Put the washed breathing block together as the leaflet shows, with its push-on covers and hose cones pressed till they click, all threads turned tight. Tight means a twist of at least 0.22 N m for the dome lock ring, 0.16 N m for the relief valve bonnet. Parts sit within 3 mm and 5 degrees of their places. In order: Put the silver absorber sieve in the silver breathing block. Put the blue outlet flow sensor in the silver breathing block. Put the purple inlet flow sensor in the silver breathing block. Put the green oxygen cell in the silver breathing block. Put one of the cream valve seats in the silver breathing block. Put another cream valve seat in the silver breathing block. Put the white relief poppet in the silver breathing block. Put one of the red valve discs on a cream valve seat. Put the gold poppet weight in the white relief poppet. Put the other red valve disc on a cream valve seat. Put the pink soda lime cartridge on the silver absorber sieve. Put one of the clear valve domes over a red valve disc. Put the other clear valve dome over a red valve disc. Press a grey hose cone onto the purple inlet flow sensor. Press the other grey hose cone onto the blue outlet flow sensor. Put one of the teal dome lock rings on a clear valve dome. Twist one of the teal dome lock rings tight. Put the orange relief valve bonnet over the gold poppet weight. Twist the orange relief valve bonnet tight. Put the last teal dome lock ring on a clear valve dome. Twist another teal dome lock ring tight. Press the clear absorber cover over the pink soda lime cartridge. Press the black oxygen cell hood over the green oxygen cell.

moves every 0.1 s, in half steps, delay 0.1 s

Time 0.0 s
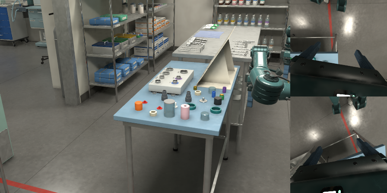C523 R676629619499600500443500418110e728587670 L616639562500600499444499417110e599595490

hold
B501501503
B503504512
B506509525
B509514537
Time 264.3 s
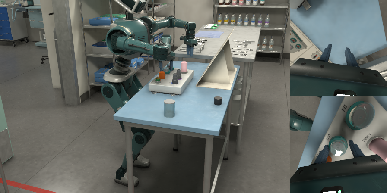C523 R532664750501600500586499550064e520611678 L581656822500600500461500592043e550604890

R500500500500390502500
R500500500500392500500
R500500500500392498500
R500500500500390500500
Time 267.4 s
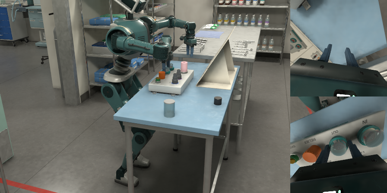C523 R532664750501600500553500585057e520610678 L581656822500600500461500592043e550604890

R502500500500602500500
R502500500500602500500e502498504
R502500500500602500500
R502500500500602500500
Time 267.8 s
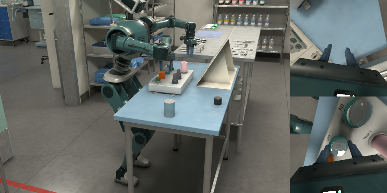C523 R532664750501600500597499523057e520611677 L581656822500600500461500592043e550604890

R502500500500602500500
R502500502500602500500
R502500502500602500500
R502500502500602500500
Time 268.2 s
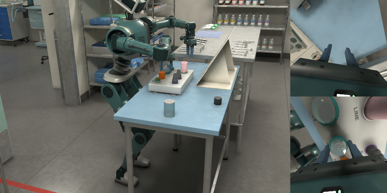C523 R532664750501600500586499448057e520612678 L581656822500600500461500592043e550604890

R502500500500602500500
R504500500500602500500
R504500500500602500500
R504500500500602498500
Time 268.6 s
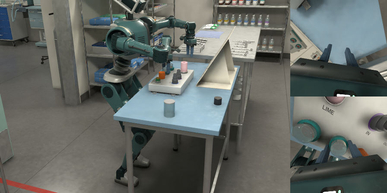C523 R532664750500600499525499403057e520614678 L581656822500600500461500592043e550604890

R504500500500602498500
R504500500500602498500
R504500500500602500500
R504500500500602500500
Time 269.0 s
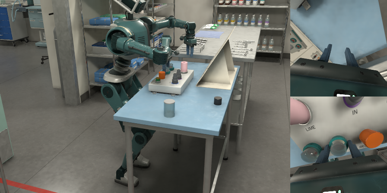C523 R532664750500600500450500413057e520617678 L581656822500600500461500592043e550604890

R504500500500602498500
R502500500500602498500
R502500500500596500510
R502500500500560500507
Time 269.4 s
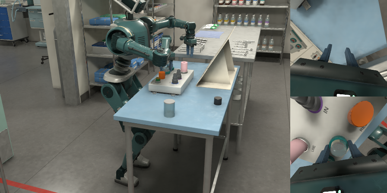C523 R532664750500600500404500472058e519620678 L581656822500600500461500592043e550604890

hold
hold
R500500500500492500500
R500500500500454500500
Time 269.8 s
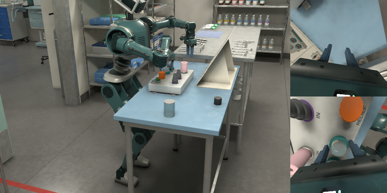C523 R532664750500600500401500488064e519621679 L581656822500600500461500592043e550604890

R500500500500412500500
R500500500500394500500e502480496
R500500500500392500500
R500500498500392498500
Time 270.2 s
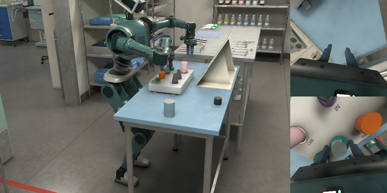C523 R532664750500600500428500431064e519618678 L581656822500600500461500592043e550604890

R500500500500392500500
R500500500500392500500
R500500500500390500500
R500500500500390500500
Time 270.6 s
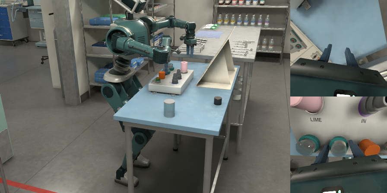C523 R532664750500600500502500400064e520615678 L581656822500600500461500592043e550604890

R500500500500390500500
R500500500500392500500
R500498500500392500500
R500500500500390500500
